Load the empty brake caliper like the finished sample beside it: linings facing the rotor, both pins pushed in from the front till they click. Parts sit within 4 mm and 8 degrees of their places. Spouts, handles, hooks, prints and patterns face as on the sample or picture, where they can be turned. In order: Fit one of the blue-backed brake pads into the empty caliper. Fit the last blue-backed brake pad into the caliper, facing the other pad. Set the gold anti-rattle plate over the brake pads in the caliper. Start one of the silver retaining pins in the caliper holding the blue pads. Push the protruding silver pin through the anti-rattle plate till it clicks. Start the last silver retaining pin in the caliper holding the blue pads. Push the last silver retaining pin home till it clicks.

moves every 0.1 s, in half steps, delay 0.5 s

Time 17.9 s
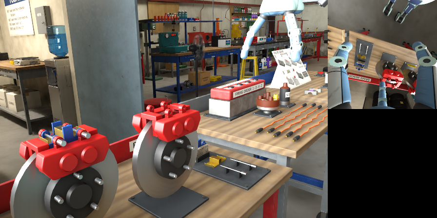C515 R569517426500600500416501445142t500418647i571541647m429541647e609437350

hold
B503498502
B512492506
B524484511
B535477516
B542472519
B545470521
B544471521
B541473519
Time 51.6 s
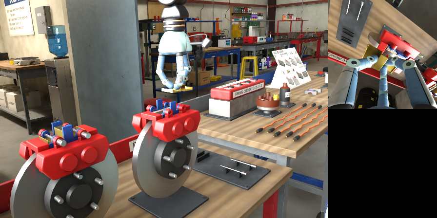C515 R502539448501600501430501429015t500481647i510510644m490510643e577448411

hold
hold
hold
hold
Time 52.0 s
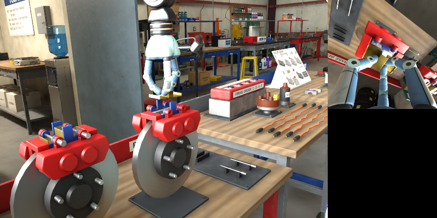C515 R498540443500600501430501429015t500481647i510510644m490510643e574449410

hold
R502508502
R502518502500500498500
R502526502
R500528500
R500528500
R500526500
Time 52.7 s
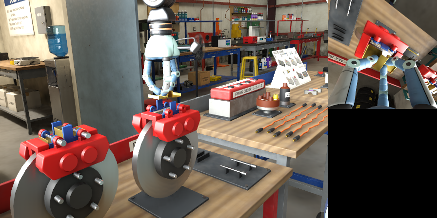C515 R498541443500600500430500429015t500481647i510510644m490510643e574449410

R502516502
R504506504502500498500
R502504502505500490500
R496506496509500484500
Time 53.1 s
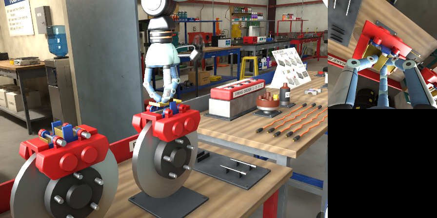C515 R498547443501600500430501429015t500481647i510510644m490510643e572450411

R494506498507500488500
hold
hold
hold
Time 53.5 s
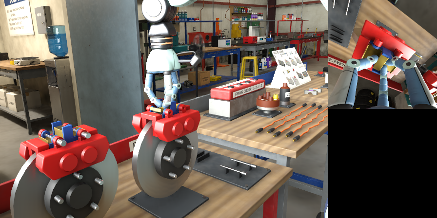C515 R499550444506600503430506429015t500481647i510510644m490510643e570451411

Rt500510495i496494497
Rt500507497i499495499m501496499
Rt500502498i504499501m496499501
Rt500498500i508501503m492501503
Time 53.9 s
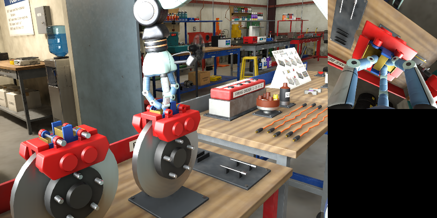C515 R498550444509599505430510429015t500481647i510510644m490510643e567453411

Ri509501503m492501503
Rt500499500i508500502m492500503
Ri507500502m493500503
Rm493501502
Rm493501502
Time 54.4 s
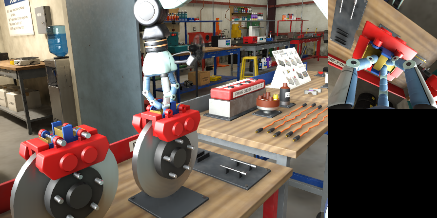C515 R498550444509599505430510429022t500479647i514511646m486511645e567453411

Ri506501501
Rt500501499m492501501
Rm492501501
Rm492501502
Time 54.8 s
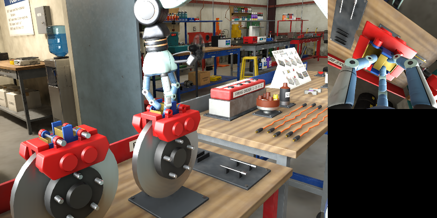C515 R498550444509599505430510429026t500478646i518510646m483510646e567453411

Rt500501500i506501502
Rt500503499i499499500m500498500
Rt500507498i493496497m507496497
Rt500509496i489493495m511494495
R500498500i491494495m509494495
R500482500498500504500t500502498i499498498m500498498
R504464502496500508500t500493500i511504502m489504502
R518446509493500512500t500488501i517507503m483507503
R535440520493500512500t500488501i517508503m483507503
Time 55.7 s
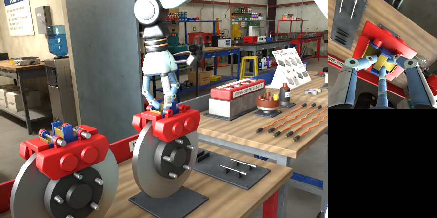C515 R498550444509599505430510429019t500480646i514509645m487510644e567453411

R564464537496500508500t500493501i510505502m490505502
R585490551i504502500m496502501
R593504555
R593510555
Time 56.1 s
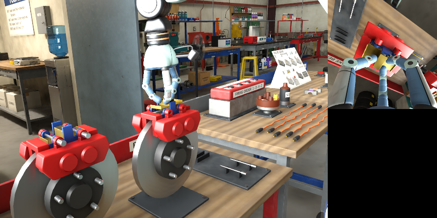C515 R500543444504600502430504429033t500473646i520512645m480512645e573450410

R589522553498500500500
R589534551496500502500
R584548546494500502500
R578562542492498504500
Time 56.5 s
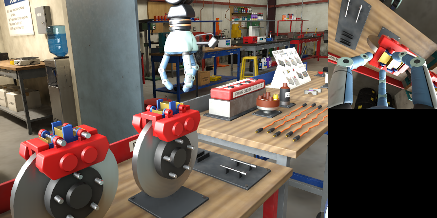C515 R517538454500600499430499429051t500466647i529517646m471517647e585445410

R568574538490498505500
R562580535488500505500
R560584531486500505500
R561588529486500505500
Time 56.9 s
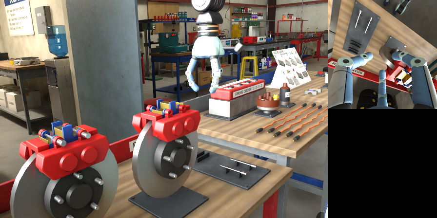C515 R538548466498600495430495429051t500466647i529517646m471517647e591443411

R559588529488500505500
R556588531488498505500
R559586529488498507500
R559588529488500507500
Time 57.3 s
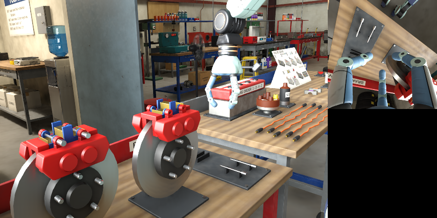C515 R551563473493599485431485429051t500466647i529517646m471517647e589448422

R555590527488500505500
R547588525490500503500
R533584518494500504500
R521578511496500502500
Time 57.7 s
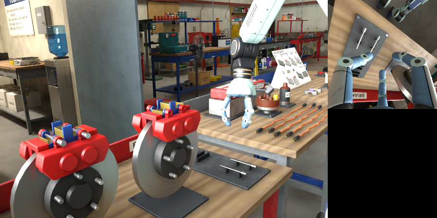C515 R564583479489596475433474431051t500466647i529517646m471517647e589457439

R510558505
R504536502500500500500
R502516500
hold
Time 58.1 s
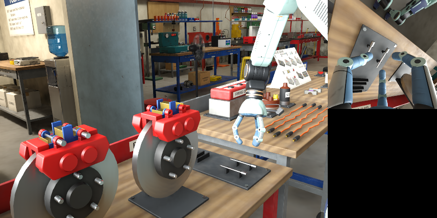C515 R574602484485593467434465433051t500466647i529517646m471517647e591472456

hold
hold
hold
hold
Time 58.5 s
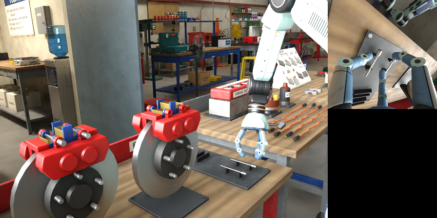C515 R576611484484593465434464434051t500466647i529517646m471517647e591479461

hold
R498510496500498500500t500506500i496498501m505497500
R498522492
R499528490500498502500t500506500i496498500m505497500
R497530490t500506500i495497500m505497500
R497524490t500506500i495497500m505497500
R496514494t500506500i495497500m505497500
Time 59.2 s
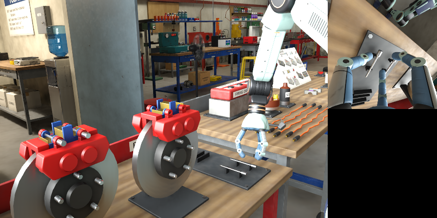C515 R575612484485593465434464433049t500467647i529516646m472516647e591479461

Rt500506500i495497500m505497500
Rt500501500i495497500m505497500
Rt500500499i495497500m505497500
Ri495497500m505497500
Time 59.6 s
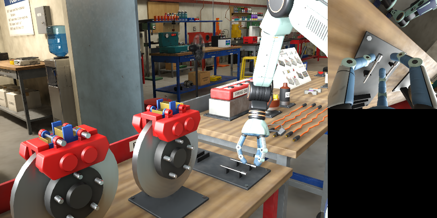C515 R575618482484592465435464433036t500475647i524514647m477513647e590483463

Ri495497500m505497500
Ri495497500m505497500
Ri495497500m505497500
Ri494497499m505497499
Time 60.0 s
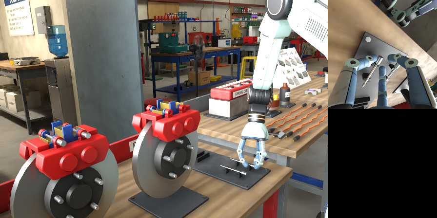C515 R575619481484592465435464433026t500477648i518510647m483510647e590483463

Ri494497499m506497499
Ri495497500m505497500
Ri496497500m504498500
Rt500505498i496497497m504498497
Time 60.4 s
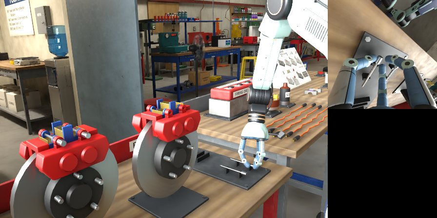C515 R575619481484592465435464433018t500476647i512507647m489506647e590483463

Rt500510496i489494492m511494492
Rt500511496i488494491m512494491
Rt500511496i487493491m513493491
Rt500512495i486493490m514492490
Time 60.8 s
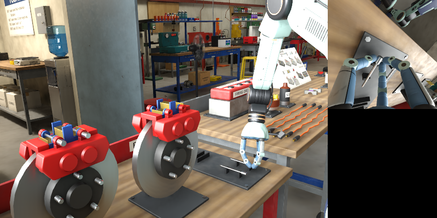C515 R575619481484592465435464433010t500476647i507504648m494503648e590483463

hold
Ri486493491
R500498500
R500484500
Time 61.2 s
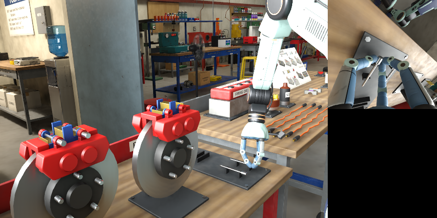C515 R575619481484592465435464433007t500478646i506503646m495502646e590483463

R500466498
R495442488502500498500
R489422475506500496500
R480416459510500495500
R473414444512500495500t500512495i485492490m515492490
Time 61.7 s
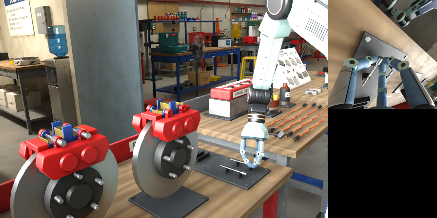C515 R575616481484592465435464433006t500479646i506503646m495502646e590482463

R469414438512502493500t500514494i483491488m517491488
R469414436512502493500t500516493i481490487m519490486
R469414436512500493500i480489485m519489485
R469414436512500493500
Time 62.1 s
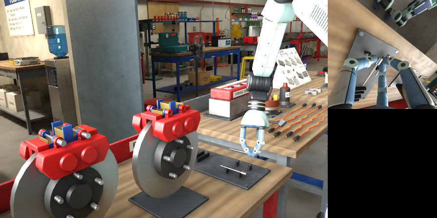C515 R572602476486594470434469431006t500479646i506503646m495502646e589468451

R467414436512502493500
R467416438512502495500
R467418436510500495500
R463424434510500493500
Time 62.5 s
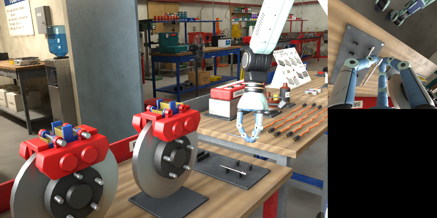C515 R565580461492598482432482429006t500479646i506503645m495503646e590450428

R454434431508502492500
R442446427504502492500
R434464426500500492500
R426478426496500492500
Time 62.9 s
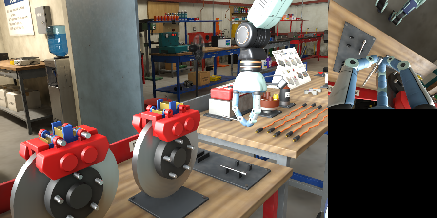C515 R558564449496600491431491428006t500479646i506503645m495503646e598440405

R427492432494500492500
R435502442494500494500
R452506459494500498500
R467506472494500500500
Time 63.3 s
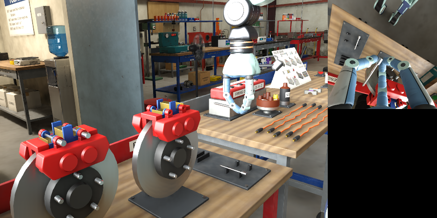C515 R545551431503600497430500429006t500479646i506503645m495503646e604438397

R485504487496500500500
hold
R500500500
hold
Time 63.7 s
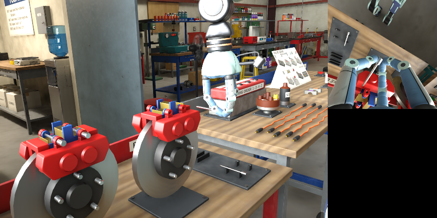C515 R533551421507600495430501429006t500479646i506503645m495503646e597439400

hold
hold
hold
R489500509
R481500519502498500500
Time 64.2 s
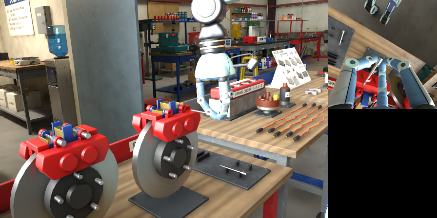C515 R531552419507599493430500429006t500479646i506503645m495503646e595440400

R477500523
R479500521
R479500521
R477500523
R477500523502500502500
R481500519
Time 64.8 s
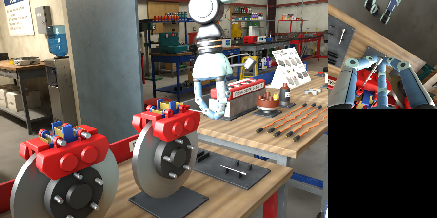C515 R528552422507600494430501428006t500479646i506503645m495503646e592441402

R489500511
R492498508i480490486
hold
hold
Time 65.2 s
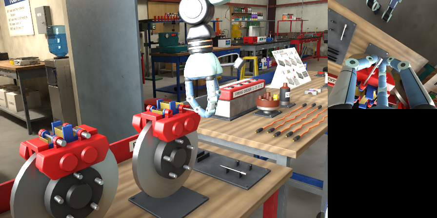C515 R523552427507600494431501428006t500479646i506503645m495503645e587442404

R502500496t500516492
R513500487
R523500477
R529498474
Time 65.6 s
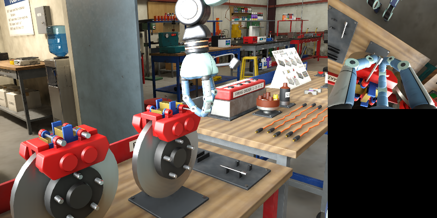C515 R522552428507600494430501428006t500479646i507503646m496503645e586443404

R533498482
R532498494
R527496513
R516496531
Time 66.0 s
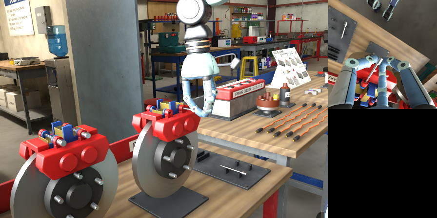C515 R525552425507600494431501428005t500480646i506503646m496503645e589442403

R496498538
R478498537
R468500534
R466500534
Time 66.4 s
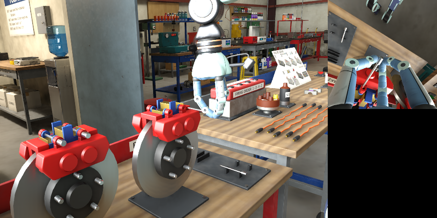C515 R531551423506600495431500428005t500480646i506503646m496503645e595440401

R466500534500500500500
R468500530
R473500515500500500500
R482500499
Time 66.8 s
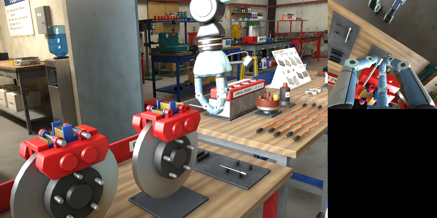C515 R529551431507600494431500428005t500480646i506503646m496503645e591441404

R488500493
R492498494
hold
hold
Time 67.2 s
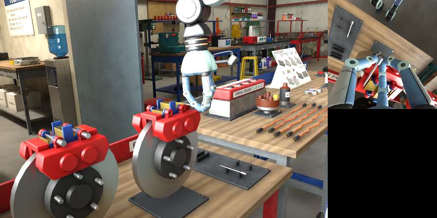C515 R522551438507600494431500428005t500480646i506503646m496503645e584444407

hold
hold
hold
R510498495
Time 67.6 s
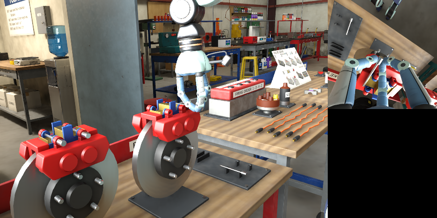C515 R520551437507600494431501428005t500480646i506503646m496503645e583444407

R521496485
R531498474
R536500464
R538502460
R538502460
R528502459
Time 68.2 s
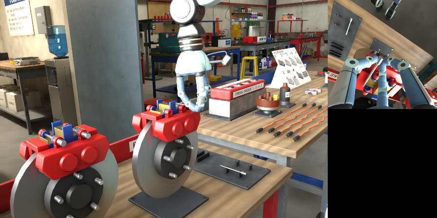C515 R522550435507600494431500428005t500480646i506503646m496503645e585443406

R514504459
R502506468
R493504478
R493502488
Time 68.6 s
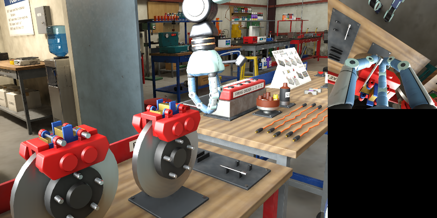C515 R529551428507600494431500428005t500480646i506503646m496503645e593440402

hold
hold
hold
hold
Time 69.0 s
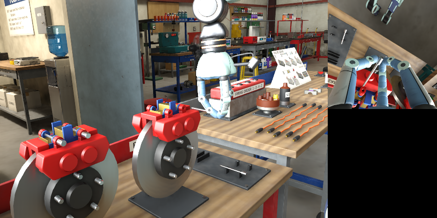C515 R532552420507600494431501428005t500480646i506503646m496503645e595440400

hold
hold
R491500512
R481500521498500498500
R477500523
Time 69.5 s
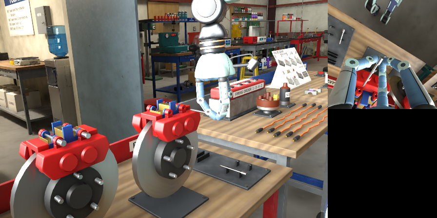C515 R531552419507600494431500428005t500480646i506503646m496503645e595440400

R479500521
R481500519
R479500521
R477500521
R479500519
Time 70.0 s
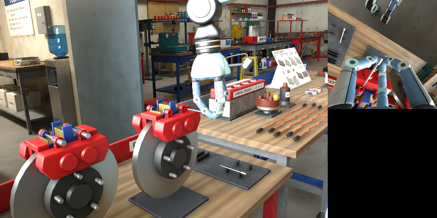C515 R527552423508599493431500428005t500480646i506503646m496503645e591441402

R489500511
hold
hold
R492500506t500519491i477487482m523487482
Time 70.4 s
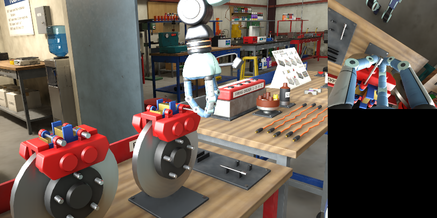C515 R522552428508599493431500428005t500480646i506503646m496503645e587443404

R485500513t500527484i468482470m531482470
R483500517t500528483i467482468m532481468
R485500515t500529482i467481467m532481467
Rm532481467
